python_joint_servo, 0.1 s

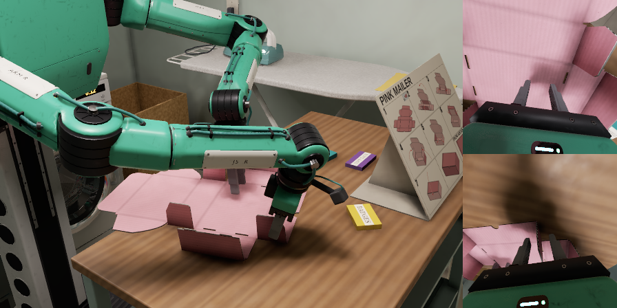R joints 72 6 -86 48 91 -89 -148, 671 -18 51, -30 9 -95, 14 -98 -14, 40. L joints 68 37 -94 109 63 -79 -96, 508 130 34, 7 1 -100, -14 99 0, 40. Torso joints 684. Base. Camera 987 -801 633, -42 79 -44, 89 45 -5
right.servo_j([1.258, 0.104, -1.500, 0.842, 1.588, -1.554, -2.577])
right.gripper.move(0.040)
left.servo_j([1.187, 0.640, -1.646, 1.903, 1.098, -1.382, -1.680])
left.gripper.move(0.040)
torso.move(0.684)
base.move(0.000, 0.000, 0.000)

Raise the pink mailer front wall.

right.servo_j([1.258, 0.111, -1.500, 0.854, 1.588, -1.555, -2.572])
left.servo_j([1.187, 0.641, -1.646, 1.902, 1.099, -1.382, -1.681])
